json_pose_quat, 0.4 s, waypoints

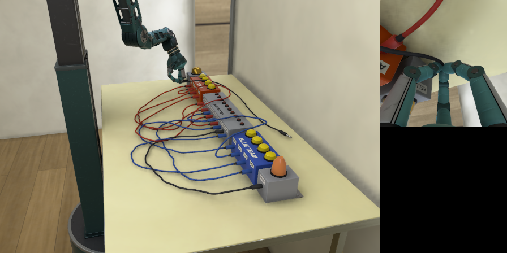R 358 280 824, 13 27 -95, -50 85 17, 0, tips 0 -9 153, 6 3 149, -8 4 154. Base. Camera 9 -1398 1417, 21 87 -45, 97 -24 -1
{"arm": {"position": [0.358, 0.280, 0.824], "rotation": [0.095, -0.248, 0.957, 0.116], "gripper": 0.000, "thumb": [0.000, -0.009, 0.153], "index": [0.006, 0.003, 0.149], "middle": [-0.008, 0.004, 0.154]}, "base": [0.000, 0.000, 0.000]}

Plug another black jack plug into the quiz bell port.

{"arm": {"position": [0.359, 0.280, 0.823], "rotation": [0.102, -0.246, 0.957, 0.116], "gripper": 0.038, "thumb": [0.000, 0.023, 0.131], "index": [-0.022, -0.013, 0.123], "middle": [0.029, -0.018, 0.117]}, "base": [0.000, 0.000, -0.001]}
